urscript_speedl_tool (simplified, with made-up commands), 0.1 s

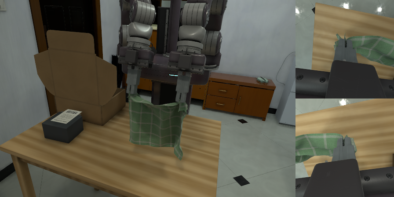R -40 224 567, -11 95 -29, -94 -1 35, 2. L 102 221 510, -11 95 -30, -93 0 36, 2. Base. Camera 510, 2 41 91, 100 -4 0

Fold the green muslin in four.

right: speedl(in_tool([0.081, 0.039, 0.071, 0.02, 0.28, 0.01]), a=5)
right: rq_move(243)
left: speedl(in_tool([0.083, 0.035, 0.070, -0.02, 0.22, 0.04]), a=5)
left: rq_move(245)
set_base([0.000, 0.000, 0.00])
